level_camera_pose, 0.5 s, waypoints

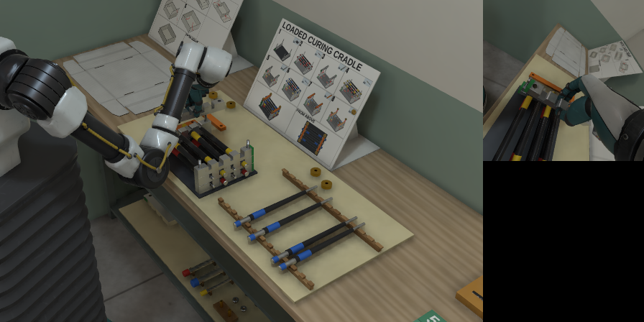R -135 986 1581, -2 100 4, -49 -4 87, 15, tips 15 31 124, 24 61 125, 6 61 125, -10 43 56, -22 42 51. Base. Camera 1138, 0 59 81, 100 0 0
R466747645498600504451496587015t500500500i500500500m500500500r500500500l500500500 B500500500

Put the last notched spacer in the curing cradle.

R456748651498600504442496582000t502522492i498488496m500490496r500499501l501500500
